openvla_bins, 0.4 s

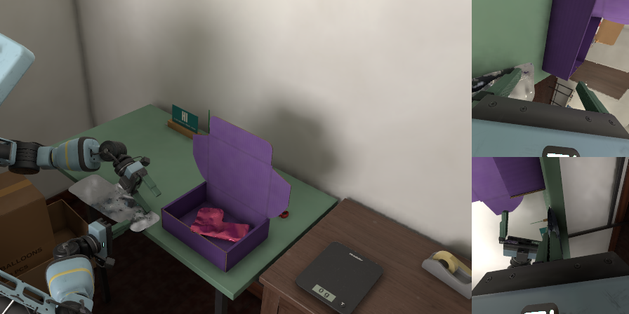R -340 211 1411, 60 -33 73, -10 87 48, 2. L -267 139 1440, 63 76 -17, 40 -51 -77, 109. Base. Camera 1000, 5 -83 -56

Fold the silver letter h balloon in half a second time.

128 131 130 134 131 124 32 128 129 128 129 128 128 255 128 128 128
